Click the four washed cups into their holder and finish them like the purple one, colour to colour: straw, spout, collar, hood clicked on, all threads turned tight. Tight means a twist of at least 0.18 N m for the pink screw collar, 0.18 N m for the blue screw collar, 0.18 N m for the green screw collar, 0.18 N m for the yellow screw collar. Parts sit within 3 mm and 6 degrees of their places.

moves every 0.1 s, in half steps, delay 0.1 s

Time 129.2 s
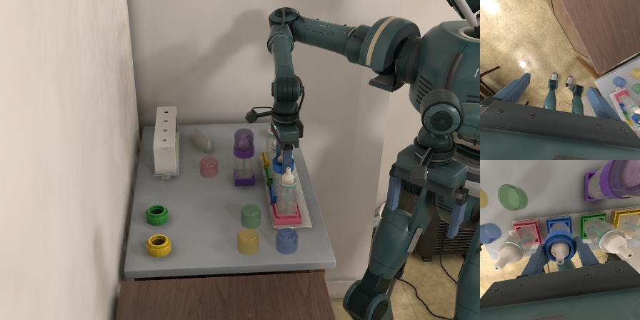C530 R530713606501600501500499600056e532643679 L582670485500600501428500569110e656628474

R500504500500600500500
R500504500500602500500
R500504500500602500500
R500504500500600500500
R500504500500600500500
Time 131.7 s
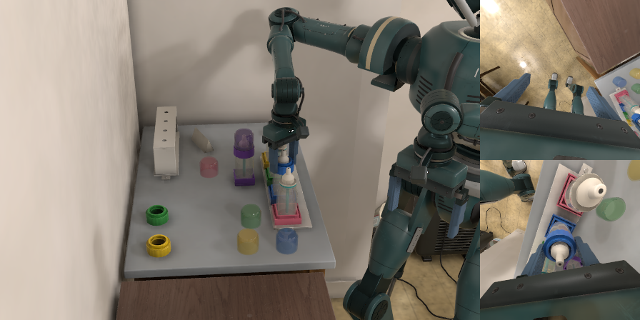C530 R530714606500600501424501435056e532643679 L582670485500600501428500569110e656628474

R500500500500504500516
hold
R498498500
R500494500
R500474500
R502454498
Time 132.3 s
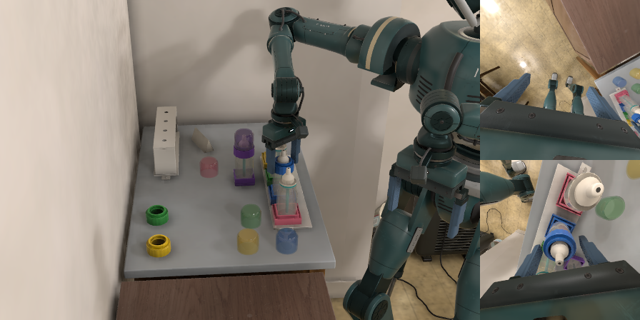C530 R530714606500600501423501436072e532643679 L582670485500600501428500569110e656628474

R507436484498494500500
R517426465498486500500
R536438437500478500500
R553454412502472498500
R566470403500466498500e435578362
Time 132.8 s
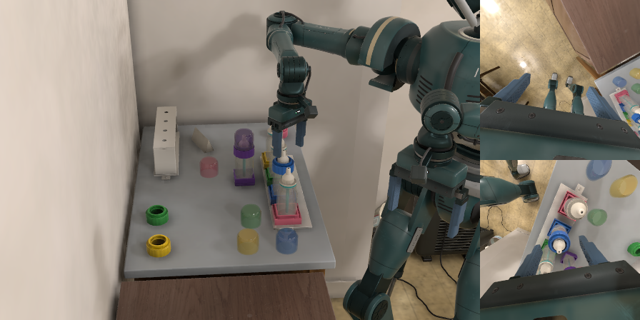C530 R534698598500600500429500429072e528647673 L582670485500600500428500569110e656628474

R576480407500466500500e446540358
R589482415500466500500e458498354
R595482420500466500500e470470355
R603482430498466500500e483450361
R606484442498468498500e499436368
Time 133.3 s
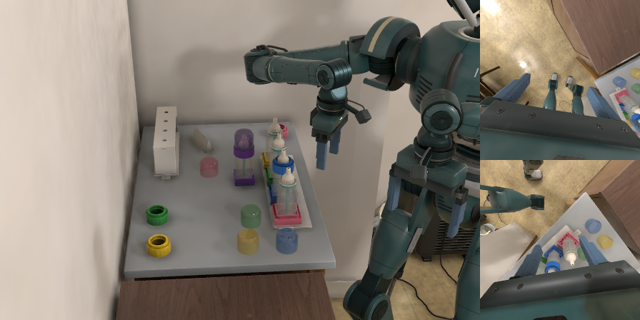C530 R556691574500600501456501410072e514655633 L582670485500600500428500569110e656628474

R606494456500470498500e511452375
R597506466500472498500
R567524479500480498500
R534536491498488498500
R514524497
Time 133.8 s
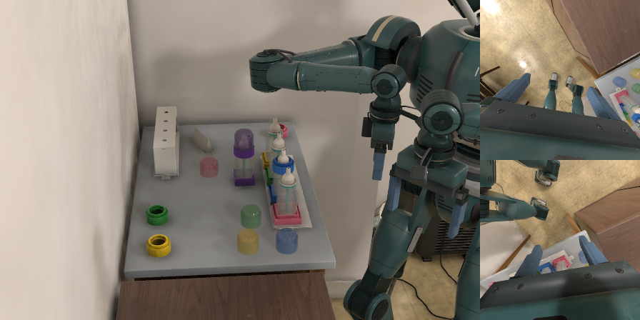C530 R581691563499600501481501402072e518646602 L582670484500600501428500569110e656628474

R504508500
hold
hold
hold
B500500496
B500500490
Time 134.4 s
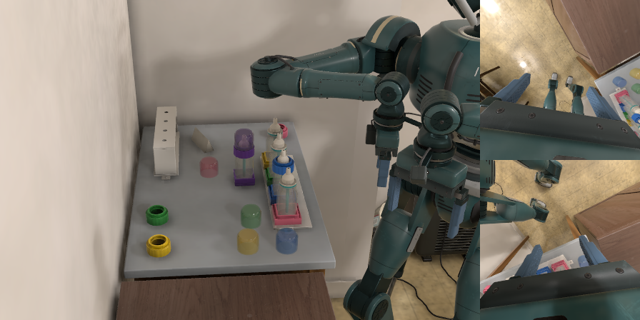C530 R582694563500600500483500401072e518649601 L582670485500600501428500569110e656628474

B500501484
B501501477
B501502470
B501502464
B501502459
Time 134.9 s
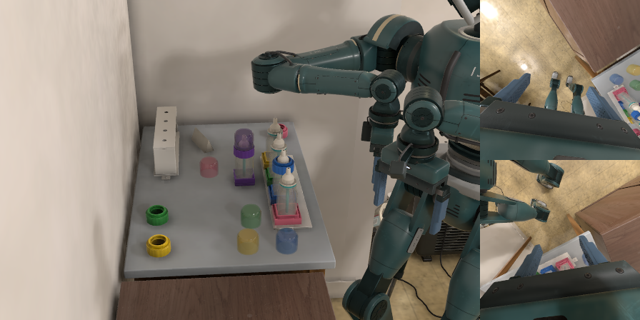C530 R580694567500600500474500403072e520649612 L573670489500600501434500575110e643628472

B501502453
B501503448
B501503442
B502503437
B502503434
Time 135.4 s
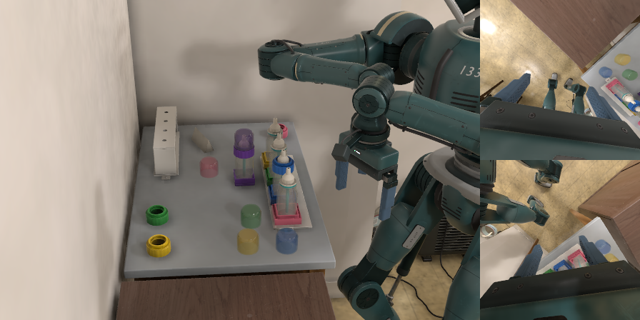C530 R576694577500600500458500409072e524649630 L556670502500600501449500586110e624628472

B502503430
B502504426
B502504423
B502504421
B502504420
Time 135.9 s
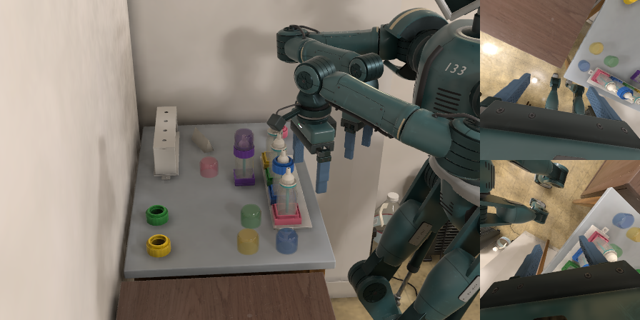C530 R574694595500600500432500427072e542649665 L531670530501600500477500597110e584628482

B502504419
B502504417
B502504418
B502504419
B502504420
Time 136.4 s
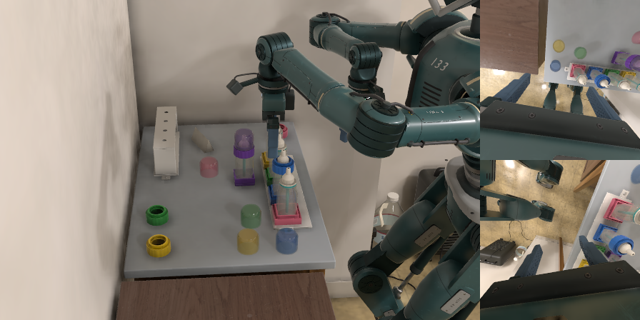C530 R577694612500600499414500449072e564649686 L517670561501600500506500600110e557628499

B502504419
B502504423
B502504426
B502504430
B502503433
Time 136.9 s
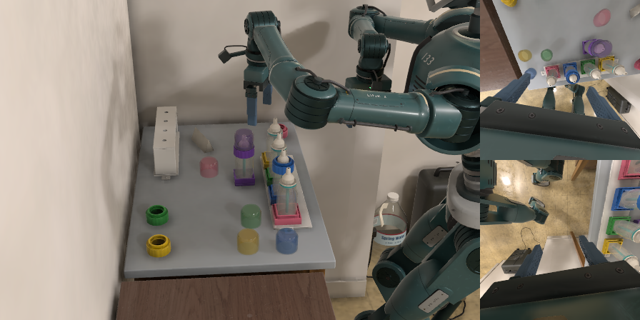C530 R585694628500600499403500477072e594649702 L513670598501600500535500594110e532628526

B501503436
B501503440
B501503446
B501502452
B501502457
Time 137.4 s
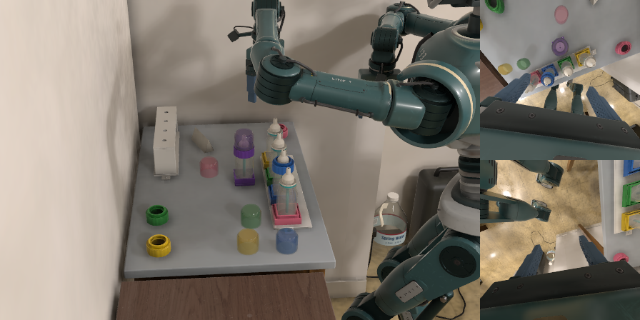C530 R595694639500600500400500503072e626649709 L518670628501600500558500581110e517628556

B501502463
B501502470
B501501476
B501501482
B500501488
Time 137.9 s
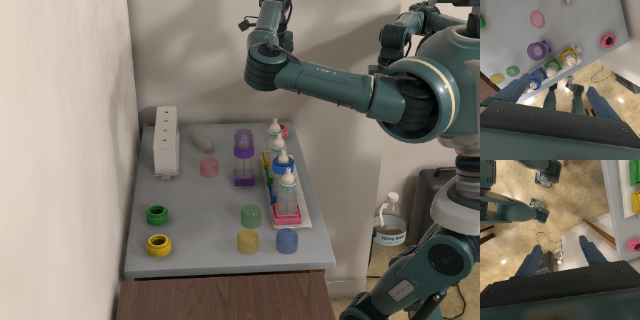C530 R601694643500600500401500514072e637649709 L523670641501600500567500574110e514628568

hold
hold
hold
hold
E501500
